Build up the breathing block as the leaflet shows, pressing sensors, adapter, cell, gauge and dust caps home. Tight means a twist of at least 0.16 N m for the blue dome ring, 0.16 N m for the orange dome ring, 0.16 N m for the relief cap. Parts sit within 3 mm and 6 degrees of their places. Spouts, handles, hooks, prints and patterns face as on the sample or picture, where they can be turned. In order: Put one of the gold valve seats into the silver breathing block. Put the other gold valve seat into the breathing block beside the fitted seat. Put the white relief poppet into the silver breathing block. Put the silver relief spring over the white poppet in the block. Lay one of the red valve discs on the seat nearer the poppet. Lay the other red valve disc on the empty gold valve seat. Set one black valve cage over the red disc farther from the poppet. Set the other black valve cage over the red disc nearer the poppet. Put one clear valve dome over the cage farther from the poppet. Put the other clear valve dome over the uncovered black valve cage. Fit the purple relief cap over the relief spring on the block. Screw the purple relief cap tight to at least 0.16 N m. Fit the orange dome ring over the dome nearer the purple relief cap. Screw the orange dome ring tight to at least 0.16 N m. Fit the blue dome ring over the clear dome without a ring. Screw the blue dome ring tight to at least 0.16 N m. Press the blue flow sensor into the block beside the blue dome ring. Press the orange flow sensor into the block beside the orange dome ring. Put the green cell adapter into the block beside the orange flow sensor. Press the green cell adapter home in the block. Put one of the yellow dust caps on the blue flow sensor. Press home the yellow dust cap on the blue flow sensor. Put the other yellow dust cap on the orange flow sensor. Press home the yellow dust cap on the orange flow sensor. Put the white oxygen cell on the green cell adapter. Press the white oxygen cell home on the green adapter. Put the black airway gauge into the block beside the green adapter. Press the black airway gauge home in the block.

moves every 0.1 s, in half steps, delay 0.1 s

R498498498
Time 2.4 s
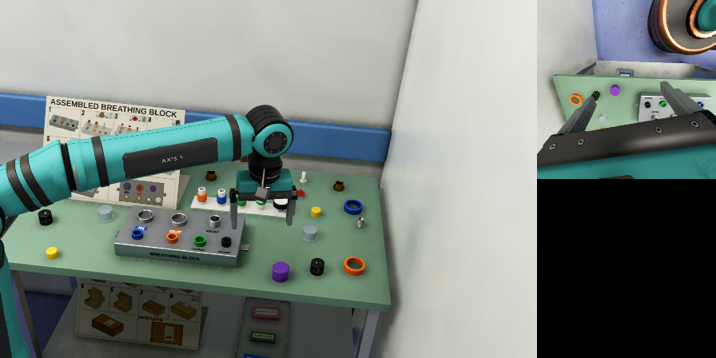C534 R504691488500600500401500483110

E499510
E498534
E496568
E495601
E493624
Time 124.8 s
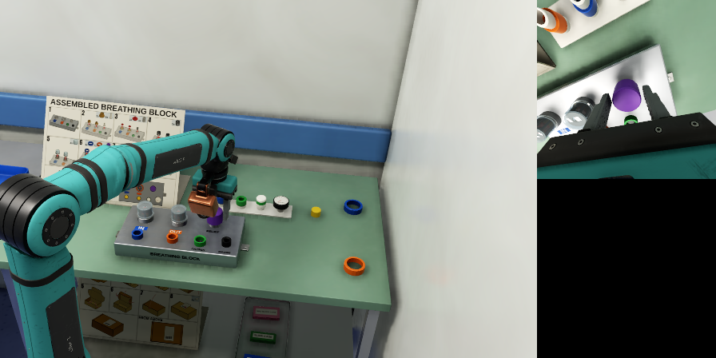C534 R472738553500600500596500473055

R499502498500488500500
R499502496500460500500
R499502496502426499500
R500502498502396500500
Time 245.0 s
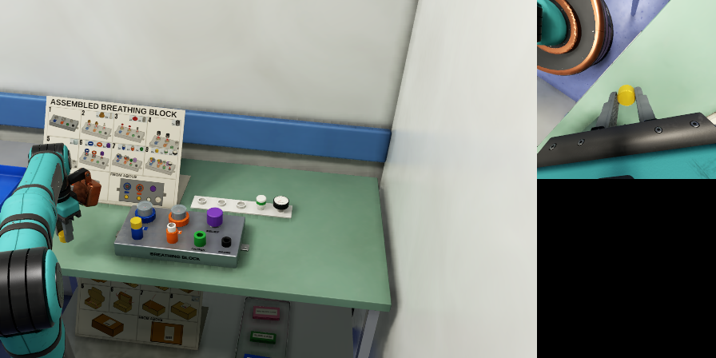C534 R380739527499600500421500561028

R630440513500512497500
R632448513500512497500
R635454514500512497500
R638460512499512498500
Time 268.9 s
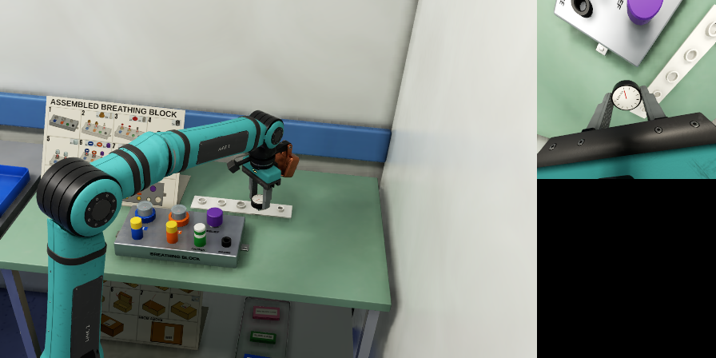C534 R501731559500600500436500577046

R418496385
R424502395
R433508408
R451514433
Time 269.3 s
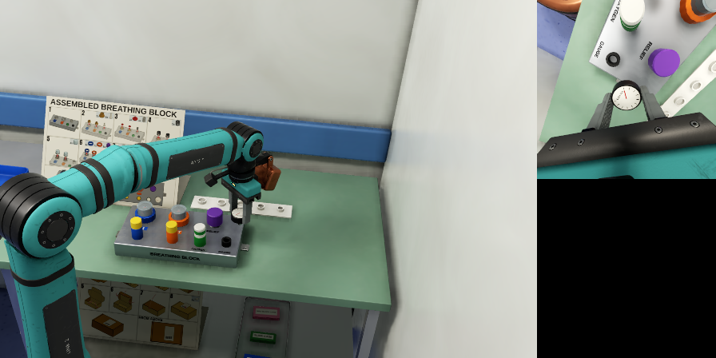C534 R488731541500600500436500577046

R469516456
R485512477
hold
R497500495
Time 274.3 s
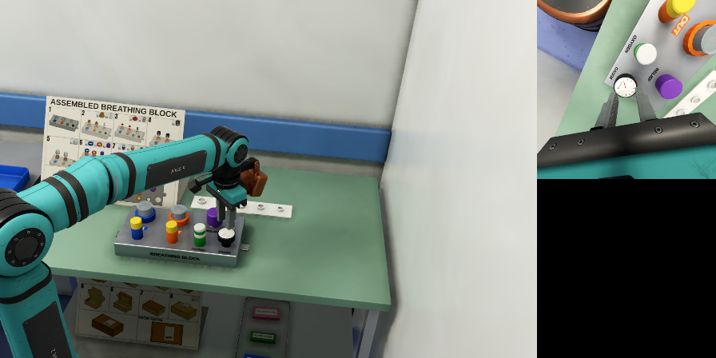C534 R481726533500600500435500576032

R444382513500500500540
R436398514500500500540
R433418514500500500527
R444444513
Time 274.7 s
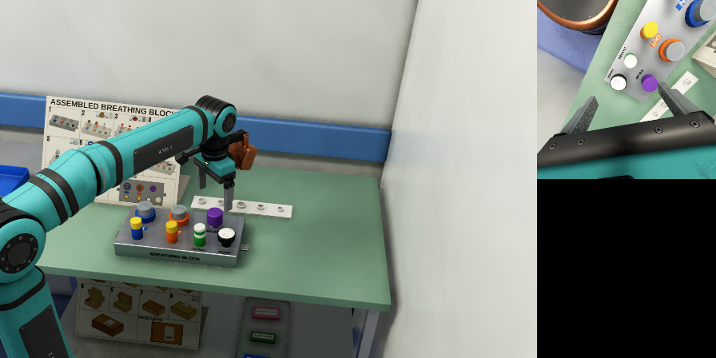C534 R472708535500600500435500576109

R458464509
R476480503
hold
hold
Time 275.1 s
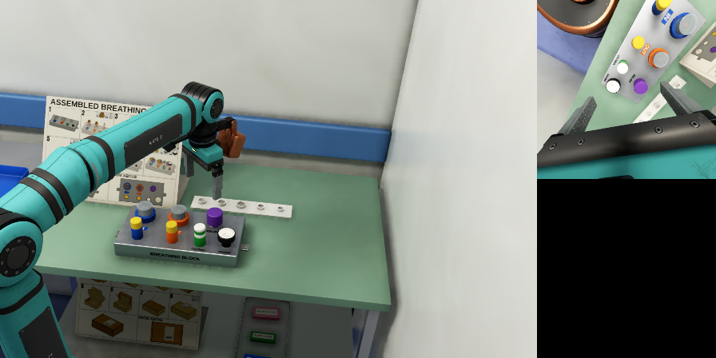C534 R466702537500600500435500576109

hold
hold
hold
hold
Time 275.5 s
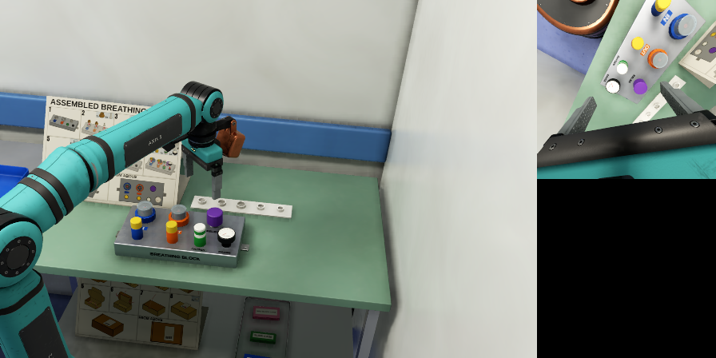C534 R466702537500600500435500576109

hold
hold
hold
hold
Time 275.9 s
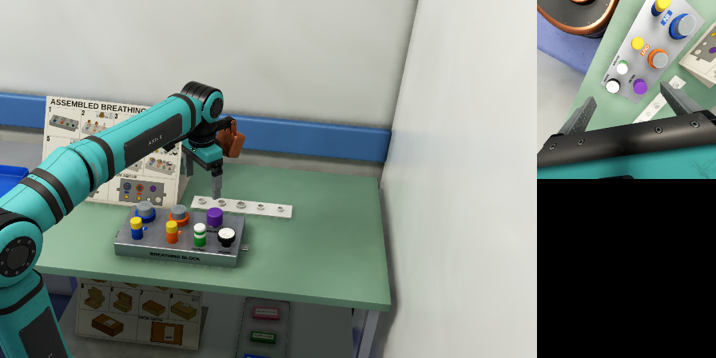C534 R466702537500600500435500576109

done
